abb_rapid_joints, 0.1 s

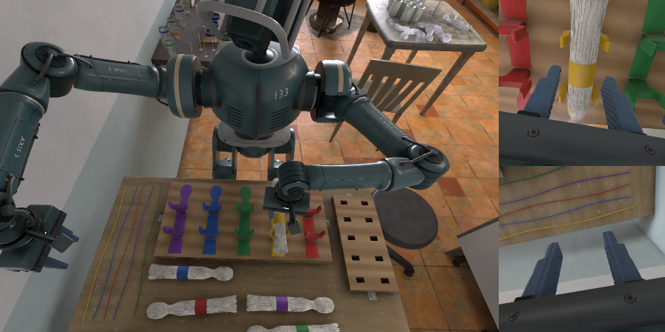R joints -42 137 30 72 -51 83 -82, 515 -405 221, -1 0 -100, 100 1 -1, 46. L joints 94 32 -89 116 -86 92 77, 370 80 111, 0 1 -100, -13 -99 -1, 46. Torso joints 396. Base. Camera 650 -20 771, -56 0 -83, -3 100 2
T_ROB_R: MoveAbsJ [-41.6,137.2,30.1,72.0,-51.1,82.9,-82.2], vmax, fine, tool0;
T_ROB_R: g_MoveTo 45.9;
T_ROB_L: MoveAbsJ [93.9,31.6,-89.2,116.5,-85.8,91.7,77.4], vmax, fine, tool0;
T_ROB_L: g_MoveTo 45.8;
Set_torso [395.7];
Set_base [0.0,0.0,0.0];

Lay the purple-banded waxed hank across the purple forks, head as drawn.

T_ROB_R: MoveAbsJ [-41.8,137.0,30.0,72.4,-51.3,82.3,-82.0], vmax, fine, tool0;
T_ROB_L: MoveAbsJ [93.8,30.9,-89.0,111.3,-86.0,92.2,63.5], vmax, fine, tool0;
Set_torso [400.2];
Set_base [-0.1,0.1,0.0];
